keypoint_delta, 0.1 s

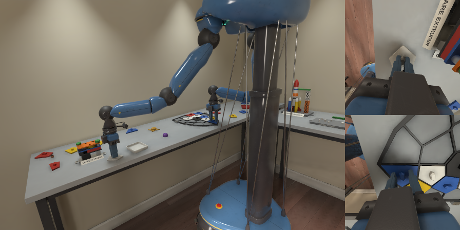R 282 419 1320, 0 100 0, -73 0 69, 34. L -337 424 861, 0 100 0, -59 0 81, 12. Base. Camera 445, -2 26 96, 100 8 0

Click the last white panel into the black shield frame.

R500486499501500501501500501 L500487500507501491493501509 B500500500
